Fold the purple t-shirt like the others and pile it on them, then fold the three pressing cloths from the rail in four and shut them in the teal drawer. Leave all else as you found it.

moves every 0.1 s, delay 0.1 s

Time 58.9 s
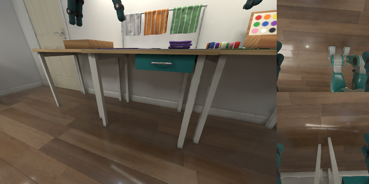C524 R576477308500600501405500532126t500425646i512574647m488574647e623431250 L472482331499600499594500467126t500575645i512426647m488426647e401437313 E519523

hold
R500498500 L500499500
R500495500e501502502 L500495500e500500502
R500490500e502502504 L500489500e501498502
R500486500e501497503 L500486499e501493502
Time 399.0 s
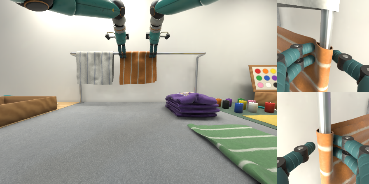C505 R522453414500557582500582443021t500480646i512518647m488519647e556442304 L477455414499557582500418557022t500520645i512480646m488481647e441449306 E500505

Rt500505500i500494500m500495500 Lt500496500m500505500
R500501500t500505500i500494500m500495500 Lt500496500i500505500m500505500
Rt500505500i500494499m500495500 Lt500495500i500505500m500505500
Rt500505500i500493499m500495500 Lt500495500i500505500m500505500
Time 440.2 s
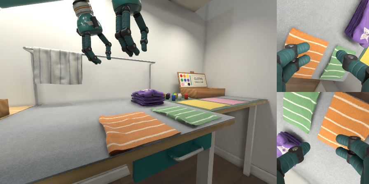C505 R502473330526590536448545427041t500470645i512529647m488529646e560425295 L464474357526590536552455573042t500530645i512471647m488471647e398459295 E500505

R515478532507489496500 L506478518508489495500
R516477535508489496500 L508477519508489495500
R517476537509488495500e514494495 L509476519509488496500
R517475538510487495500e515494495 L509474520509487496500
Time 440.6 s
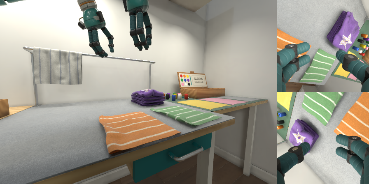C505 R509463345524583550464556425041t500470645i512529647m488529646e566424294 L467464365524583551536444574042t500530645i512471647m488471647e403455297 E500505

R517474539510487496500e516497496 L510474520510487496500
R518476540510487497500 L510475520510487496500
R516476538510488498500 L510476519510488497500
R515476536510488498500 L510476518510489498500
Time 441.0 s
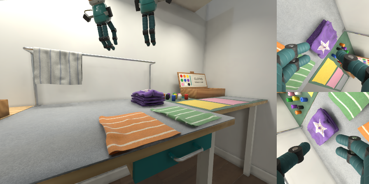C505 R516452363517573566481568429042t500470645i512529647m488529646e572424292 L471453374517573566519432571042t500530645i512471647m488471647e410450299 E500505

R514477534510489498500 L510478517509489498500
R512480532509490499500 L510479515508490498500
R511482529508491499500 L509481514508491499500
R510484527507491499500e508502499 L509483513508491500500
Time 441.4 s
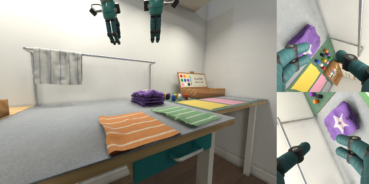C505 R521443377508564576493577436042t500470645i512529647m488529646e577426293 L475443382508564577507423563042t500530645i512471647m488471647e418446301 E500505

R509484525507492500500 L508485512507492500500
R508485522506493500500 L508486510506493500500
R504492513504496500500 L505492506
R501497504
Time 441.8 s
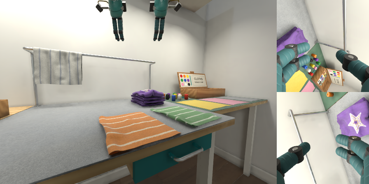C505 R524437386501558582500582442042t500470645i512529647m488529646e579427293 L478438386500558582501418558042t500530645i512471647m488471647e425443302 E500505

L499500500
hold
hold
hold
B501501504
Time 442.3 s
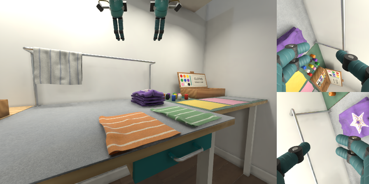C505 R524437386500557582500582443042t500470645i512529647m488529646e579427293 L478438386500557582501418557042t500530645i512471647m488471647e425443302 E500505

B505505515
B509511530
L497501502500499499500 B514517545
B517521557
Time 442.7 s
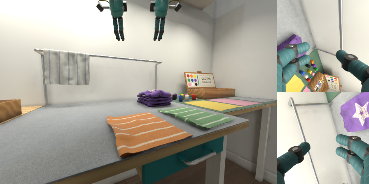C505 R524437386500557582500582443042t500470645i512529647m488529646e579427293 L478438386500557582501418557042t500530645i512471647m488471647e425443302 E500505

B520525566
B521526569
B521526569
B519525567
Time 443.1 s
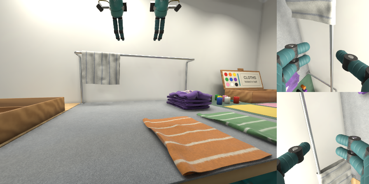C505 R524437386500557582500582443042t500470645i512529647m488529646e579427293 L478438386500557582500418557042t500530645i512471647m488471647e425443302 E500505

B517523559
B514518549
B511512535
R503500499 B506507520
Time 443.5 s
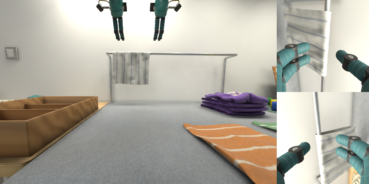C505 R524437386501557582500582443042t500470645i512529647m488529646e579427293 L478438386500557582500418557042t500530645i512471647m488471647e426443302 E500505

hold
hold
hold
hold
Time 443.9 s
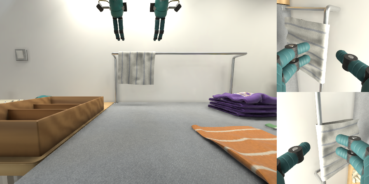C505 R524437386500557582500582443042t500470645i512529647m488529646e579427293 L478438386500557582500418557042t500530645i512471647m488471647e425443302 E500505

hold
hold
hold
hold
hold
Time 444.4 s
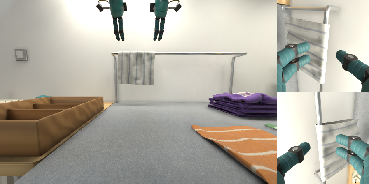C505 R524437386500557582500582443042t500470645i512529647m488529646e579427293 L478438386500557582500418557042t500530645i512471647m488471647e425443302 E500505

R498505509 L498505509
R497509518 L497510518
R496513526500499500500 L496515526500499500500
R495514530 L496516529
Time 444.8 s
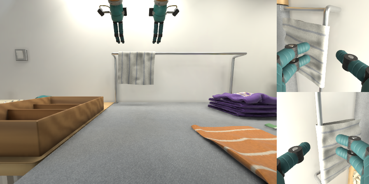C505 R523440393500557582500582443042t500470645i512529647m488529646e575430296 L477442393500558582500418558042t500530645i512471647m488471647e427445303 E500505

R495516531500499500500 L496517530
R495515530 L495516530
R495513527 L496514526500499500500
R496510522501499500500 L497511521
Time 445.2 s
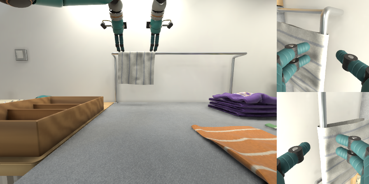C505 R521447406499558581500581442042t500470645i512529647m488529646e564436301 L475449405499558582499418558042t500530645i512471647m488471647e434448305 E500505

R498505512 L498506511
L499502503
hold
hold
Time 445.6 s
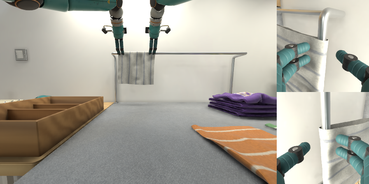C505 R520448409498557582501582443042t500470645i512529647m488529646e561438302 L474450408499558582499418558042t500530645i512471647m488471647e436448306 E500505

R500502503 L500502503
R500504505 L500504506
R499506507 L500505507
R500505508 L500505508
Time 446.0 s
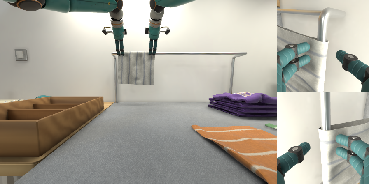C505 R520450411498557582501582443042t500470645i512529647m488529646e559439302 L474452410499558582499418558042t500530645i512471647m488471647e437448306 E500505

R500506509 L500506508
R499506509 L500506508
R500505507 L500506507
R500504506 L500504506
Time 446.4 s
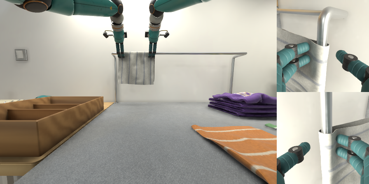C505 R520452414498557582501582443042t500470645i512529647m488529646e554441303 L474454414499558582499418558042t500530645i512471647m488471647e441449306 E500505

L500502504
R499501501
hold
hold
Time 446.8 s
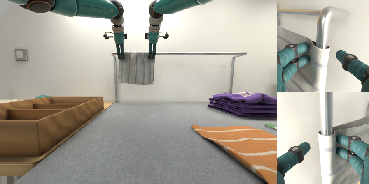C505 R520453415499557582501582443042t500470645i512529647m488529646e553442303 L474455415499558582499418558042t500530645i512471647m488471647e442449306 E500505

hold
hold
hold
Rt500504500i500495500m500496500 Lt500495500i500505500m500506500
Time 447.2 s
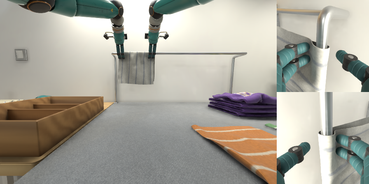C505 R520453415499557582501582443042t500470645i512529647m488529646e553442303 L474455415499558582499418558042t500530645i512471647m488471647e442449306 E500505

hold
R500501499t500504500i500495500m500495500 Lt500495500i500505500
Rt500504500i500495500m500496500 L500500499t500495500i500505500m500506500
R501501499t500504500i500495500m500496500 Lt500495500i500505500m500506500
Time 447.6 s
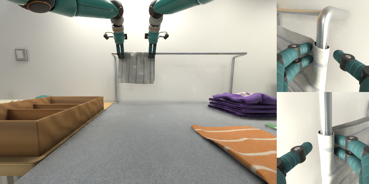C505 R520453415499557582501582443032t500475645i512524647m488524646e554442303 L474455415499558582499418558031t500525645i512476647m488477647e442449306 E500505

R500501499t500504500i500495500m500496500 L500501500t500495500i500505500m500506500
Rt500504500i500495500m500496500 L500501500t500495500i500505500m500506500
R500501500t500504500i500495500m500496500 Lt500495500i500505500m500506500
R500501500t500504500i500495500m500496500 Lt500495500i500505500m500506500
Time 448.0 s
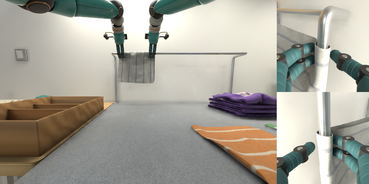C505 R520453415499557582501582443022t500480645i512518647m488520646e555442303 L474455414499558582499418558018t500519645i512482647m488484647e442449306 E500505

Rt500504500i500494500m500496500 Lt500495500i500505500m500506500
Rt500504500i500494499m500496500 Lt500495500i500505500m500506499
Rt500504500i500494499m500496500 Lt500495500i500505500m500507499
Rt500504500i500494499m500496500 Lt500495500i500505500m500507499
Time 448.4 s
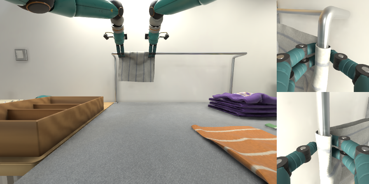C505 R521453415499557582501582443013t500484645i512513647m488516646e555442303 L474455414499558582499418558007t500513645i512487647m488489647e442449306 E500505

Rt500504500i500495500m500496500 Lt500495500i500506500
Rt500504500i500495500m500496500 Lt500495500i500506500m500507499
Rt500504500i500494499m500495500 Lt500498499i500507499m500508499
R500499499t500505500i500493499m500495500 L501499499i500508499m500504499
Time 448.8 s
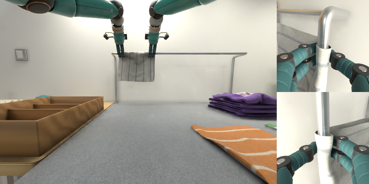C505 R521454415499557582501582443007t500488646i512512648m488512647e555442303 L474455414499558582499418558004t500512647i512490648m488490649e442449306 E500505

Rt500505500i500495499m500495500 Lt500496499i500504498m500505498
Rt500501500i500497499m500494500 Lt500492497i500506497m500507496
Rt500501499m500493499 Lt500489496i500508496m500509496
R500499499m500492499 Lt500488495i500510495m500511495
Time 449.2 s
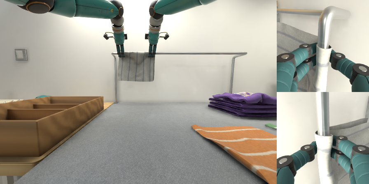C505 R521454415499557582501582443006t500488647i512511648m488510648e555442303 L474455414498558582499418558003t500511646i512490648m488491648e442449306 E500505

Rt500503498i500496498m500496498
Rt500507498i500494498m500494497
R500498499t500510497i500491497m500491496 Li500510496
Rt500512496i500490496m500490496
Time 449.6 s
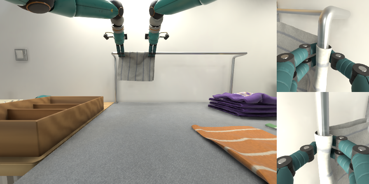C505 R521454415499557582501582443005t500488646i512511648m488510648e555442303 L474455415499558582499418558003t500511646i512490648m488491648e442449306 E500505

Rt500511495
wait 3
R500498497t500510496 L500498497m500510496
R500497496t500508497i500491497m500491497 L500497496t500491496i500509496
R500496496i500492497 L501496495i500508497m500509497
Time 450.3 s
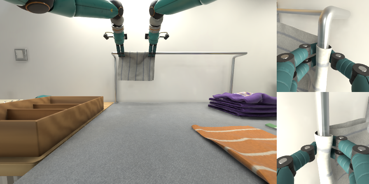C505 R521454414499557582501582443004t500489646i512511648m488510648e556442303 L474455414499558582499418558003t500511646i512490648m488491648e441449306 E500505

R500495495t500508497m500492497 Lt500492497
Rt500507497 Lm500508497
Ri500493497m500492497 L501495495i500507497
Lt500492497
Rt500507497
Rm500493497 Lm500507497
R500495495t500504498i500495498m500495498 L501495494t500495498i500504498m500504498
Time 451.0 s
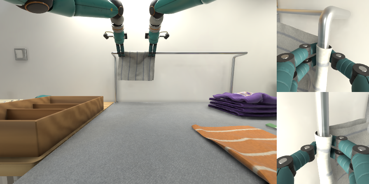C505 R521453414499557582501582443005t500489646i512511648m488510648e556441303 L474455414499558582499418558003t500512646i512490648m488491648e441449306 E500505

R500494494t500500498i500500498m500500498 L501494493t500500498i500499498m500499498
R500494493t500497499i500503498m500504498 L500494493t500503499i500496499m500495498
R500493492t500497499 L500493492t500503499i500496499
R500494493t500498499m500501498 L499494493t500501499i500498498m500498498
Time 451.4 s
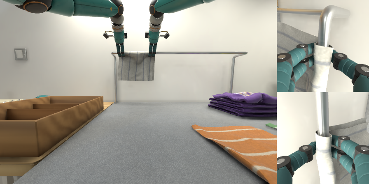C505 R520452413498557582501582443015t500485646i512517648m488517648e558441303 L475454413499558582499418558015t500517646i512484648m488484648e439449306 E500505

R500495495 L499495495i500501498
R500497497m500496498 L499497497i500503498
R500498498i500496498m500496498 Lt500498499i500502499
Rt500503499i500494498m500494498 Lt500495498i500505498m500505498
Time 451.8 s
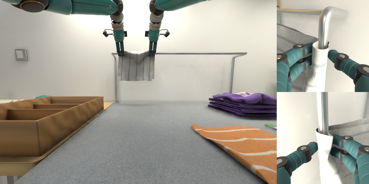C505 R520451411499557582501582443017t500484645i512519647m488518647e559440303 L474453411499558582499418558016t500516645i512483647m488483647e438449306 E500505

Rt500505499i500493498m500494498 Lt500494498i500506498m500506498
hold
hold
L500500500
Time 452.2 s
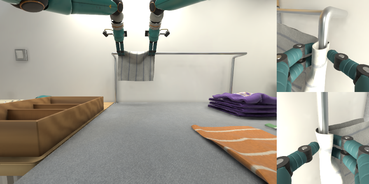C505 R520451411499557582501582443015t500486645i512518647m488518647e559440303 L474453411499558582499418558015t500515645i512483647m488483647e438449306 E500505

hold
hold
Li500505499
hold
